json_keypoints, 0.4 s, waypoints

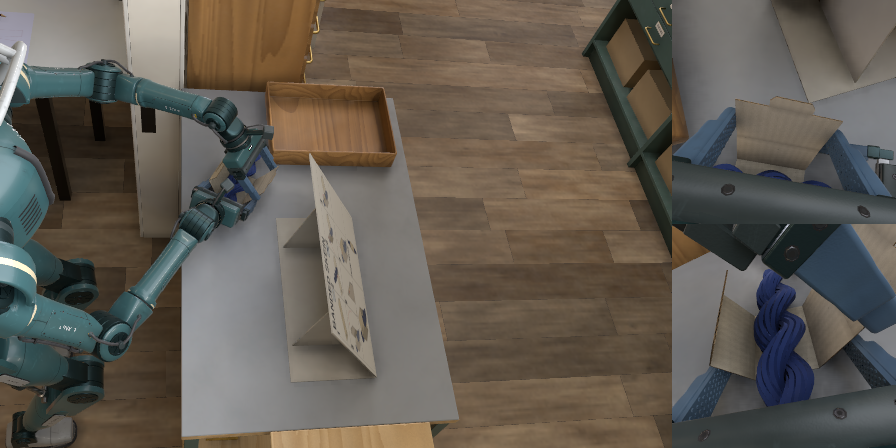R 546 134 25, 51 70 -50, 81 -58 1, 110. L 621 129 75, 49 -36 -80, -59 -81 0, 89. Base. Camera 291 -816 1448, 29 48 -83, 95 -24 19
{"right": {"points": [484.7, 50.4, 85.0, 492.9, 172.1, 23.7, 598.6, 96.4, 25.4]}, "left": {"points": [562.2, 171.9, 170.2, 588.8, 84.9, 74.7, 653.2, 173.4, 74.7]}, "base": [0.0, 0.0, 0.000]}

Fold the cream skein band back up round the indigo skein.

{"right": {"points": [484.9, 50.7, 85.9, 497.2, 169.5, 24.8, 594.7, 99.5, 26.3]}, "left": {"points": [561.2, 172.3, 172.2, 584.4, 80.5, 76.7, 655.8, 178.8, 76.7]}}
